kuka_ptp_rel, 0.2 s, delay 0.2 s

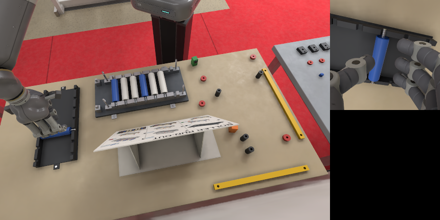R joints 3 56 -13 71 -1 61 -82, 744 -113 977, 5 2 -100, 69 72 5, 31, tips 0 -28 176, 30 26 178, 0 26 178, -30 26 179. Torso joints 880. Base. Camera 778 403 1594, -38 -22 -90, -44 90 -3

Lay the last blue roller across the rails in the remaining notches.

PTP_REL {A1 0.77, A2 2.73, A3 -0.16, A4 -3.43, A5 0.19, A6 1.49, A7 1.28}
GRIP(30.9)
